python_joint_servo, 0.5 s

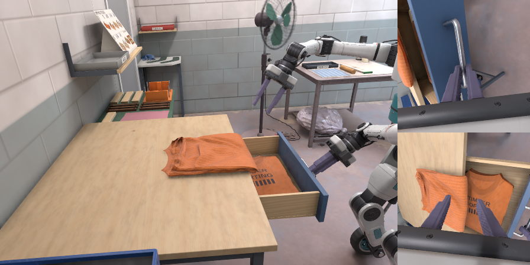R joints 96 33 -90 82 -105 66 -35, 673 -143 276, 54 15 -83, -84 9 -53, 60. L joints 73 14 -117 105 -166 83 25, 509 31 44, 77 1 -64, -64 -1 -77, 12. Torso joints 346. Base. Camera 982 945 694, -3 -90 -43, -100 6 -5
right.servo_j([1.680, 0.578, -1.572, 1.423, -1.831, 1.146, -0.610])
right.gripper.move(0.060)
left.servo_j([1.273, 0.245, -2.042, 1.827, -2.898, 1.441, 0.442])
left.gripper.move(0.012)
torso.move(0.346)
base.move(0.000, 0.000, 0.000)

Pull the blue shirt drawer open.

right.servo_j([1.682, 0.581, -1.572, 1.430, -1.833, 1.147, -0.607])
left.servo_j([1.267, 0.167, -2.154, 2.046, -2.882, 1.673, 0.619])
left.gripper.move(0.000)
